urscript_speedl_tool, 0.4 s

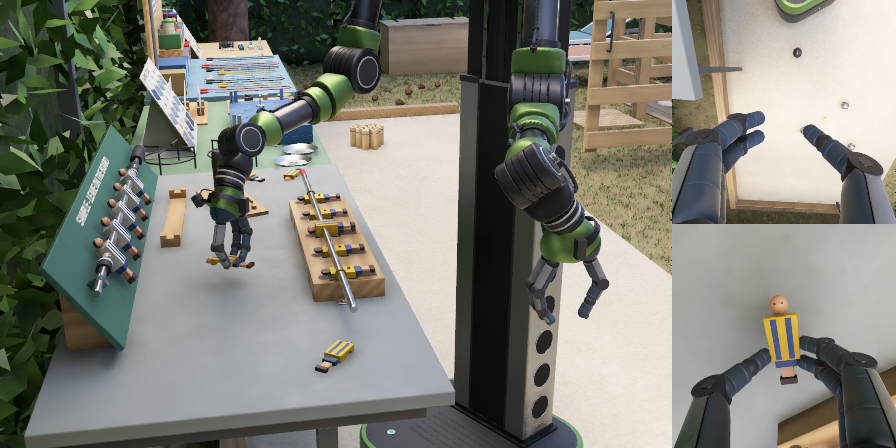R -229 639 1545, 0 100 0, 39 0 92, 26, tips 0 -21 144, 12 23 146, -12 21 146. L 339 579 1152, 0 100 0, 99 0 14, 41, tips 0 30 146, 12 -29 147, -12 -29 146. Base. Camera 1514, -1 35 94, 100 3 0

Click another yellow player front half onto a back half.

speedl(in_tool([-0.224, 0.009, -0.111, 0.00, -0.04, -0.53]), a=5) # right
rq_move(231) # right
set_thumb([0.000, 0.000, 0.000]) # right
set_index([0.000, 0.000, 0.000]) # right
set_middle([0.000, 0.000, 0.000]) # right
speedl(in_tool([0.000, 0.000, 0.000, 0.00, 0.00, 0.00]), a=5) # left
rq_move(171) # left
set_thumb([0.000, 0.000, 0.000]) # left
set_index([0.000, 0.000, 0.000]) # left
set_middle([0.000, 0.000, 0.000]) # left
set_base([0.000, 0.000, 0.000])
